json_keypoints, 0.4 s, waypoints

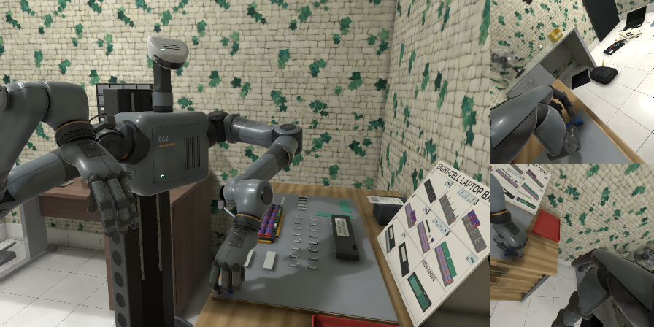R 399 -404 237, 0 -1 -100, 100 -1 0, 96, tips 17 -13 122, 29 106 123, 6 107 125, -18 107 121. L 496 -192 21, 0 0 -100, -23 97 0, 7, tips 17 -30 107, 25 -63 109, 6 -44 75, -13 -40 66. Base. Camera 931 -695 461, -60 77 -22, 79 62 2
{"right": {"points": [399.1, -403.4, 357.3, 341.3, -403.9, 237.3, 457.3, -404.7, 237.4], "thumb": [16.9, -12.7, 121.9], "index": [29.1, 106.0, 123.5], "middle": [5.6, 107.0, 124.6], "ring": [-18.0, 106.8, 121.1]}, "left": {"points": [496.5, -191.9, 141.2, 493.3, -178.8, 21.2, 499.4, -204.6, 21.2], "thumb": [17.0, -30.1, 107.3], "index": [25.4, -62.7, 109.2], "middle": [5.6, -43.7, 74.7], "ring": [-13.1, -40.4, 66.4]}, "base": [0.0, 0.0, 0.000]}

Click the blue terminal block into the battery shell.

{"right": {"points": [399.6, -404.2, 357.2, 341.5, -404.2, 237.2, 457.5, -404.2, 237.2], "thumb": [16.8, -12.7, 121.9], "index": [29.1, 105.9, 123.5]}, "left": {"points": [496.4, -191.8, 141.4, 493.9, -181.8, 21.4, 498.6, -201.3, 21.4], "thumb": [17.0, -36.1, 107.3], "index": [24.1, -54.4, 108.3], "middle": [5.6, -44.0, 74.1], "ring": [-13.4, -40.5, 65.6]}, "base": [0.2, 0.0, -0.001]}
